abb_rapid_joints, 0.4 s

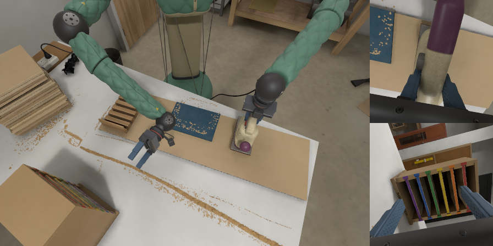R joints 87 27 -123 81 2 -90 -145, 1021 -270 960, 81 -58 0, 0 -1 100, 100. L joints 89 39 -98 86 -91 81 -157, 892 214 985, 0 0 -100, 42 91 0, 34. Torso joints 744. Base. Camera 1271 -76 1669, -49 1 -87, 8 100 -3
T_ROB_R: MoveAbsJ [87.0,27.2,-122.6,81.0,2.2,-89.8,-145.2], vmax, fine, tool0;
T_ROB_R: g_MoveTo 100.2;
T_ROB_L: MoveAbsJ [89.1,38.6,-98.1,86.0,-90.5,81.0,-157.3], vmax, fine, tool0;
T_ROB_L: g_MoveTo 34.4;
Set_torso [744.4];
Set_base [0.0,0.0,0.0];

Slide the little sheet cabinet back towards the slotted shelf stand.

T_ROB_R: MoveAbsJ [87.3,27.4,-122.6,81.6,2.1,-90.2,-145.2], vmax, fine, tool0;
T_ROB_L: MoveAbsJ [89.5,39.0,-98.0,86.7,-90.5,81.3,-157.0], vmax, fine, tool0;
T_ROB_L: g_MoveTo 24.4;
Set_base [23.9,0.0,0.0];
